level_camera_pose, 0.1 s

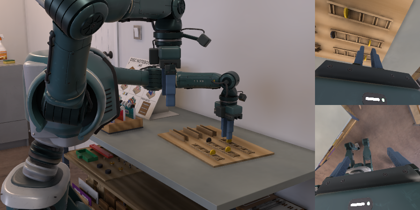R 25 208 966, 0 100 0, 6 0 -100, 110. L 259 468 1472, -1 100 1, 47 2 -88, 20. Base. Camera 546, 0 23 97, 100 0 0
R506552492500600500506500400110 L565617618499600501547502412020 B500500500

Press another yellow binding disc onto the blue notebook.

L566622617500600501547501411020
